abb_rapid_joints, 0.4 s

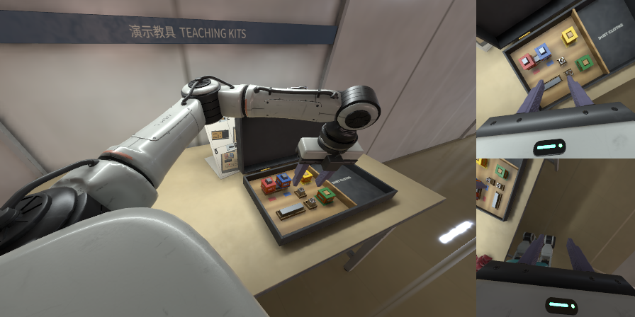R joints 149 28 -122 84 -41 99 -135, 420 -172 1174, 0 0 -100, 0 -100 0, 60. L joints 102 33 -94 95 85 -97 108, 522 194 954, 19 21 -96, 74 -67 0, 60. Torso joints 309. Base. Head 49 36. Camera 128 66 1295, 54 61 -58, 75 -66 0
T_ROB_R: MoveAbsJ [149.4,27.9,-121.6,83.9,-40.7,98.8,-135.0], vmax, fine, tool0;
T_ROB_R: g_MoveTo 59.8;
T_ROB_L: MoveAbsJ [102.1,33.5,-93.8,95.4,84.9,-97.2,108.1], vmax, fine, tool0;
T_ROB_L: g_MoveTo 60.3;
Set_torso [309.1];
Set_base [0.0,0.0,0.0];
Set_head [48.8,35.5];

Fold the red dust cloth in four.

T_ROB_R: MoveAbsJ [149.0,34.2,-123.2,91.0,-44.5,96.2,-135.2], vmax, fine, tool0;
T_ROB_L: MoveAbsJ [104.5,43.2,-89.3,102.4,91.7,-99.4,91.0], vmax, fine, tool0;
